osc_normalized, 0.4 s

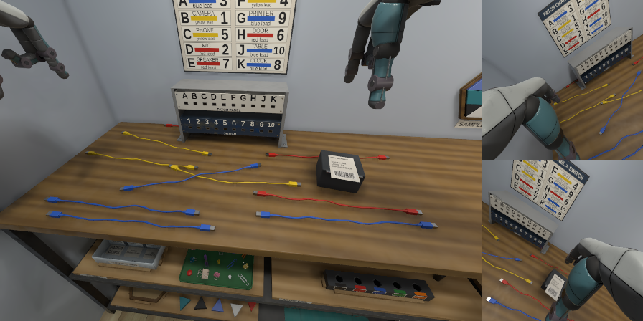R 650 -152 350, 0 0 -100, 100 0 0, 83, tips 21 -14 152, 22 125 154, 8 55 93. L 613 490 345, 0 0 -100, -100 0 0, 84, tips 22 14 152, 22 -126 154, 8 -56 102. Base. Head 8 37. Camera 261 12 454, 79 11 -61, 14 -99 0

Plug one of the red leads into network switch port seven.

[-0.001, 0.000, 0.012, 0.000, 0.000, 0.000, -0.31, 0.001, 0.017, 0.006, -0.005, -0.050, 0.010, 0.000, 0.000, 0.000, 0.000, 0.000, 0.014, 0.000, 0.000, 0.000, -0.32, 0.000, -0.018, 0.006, 0.001, 0.050, 0.016, 0.001, -0.004, -0.031, 0.000, 0.000, 0.000, 0.000, 0.000]
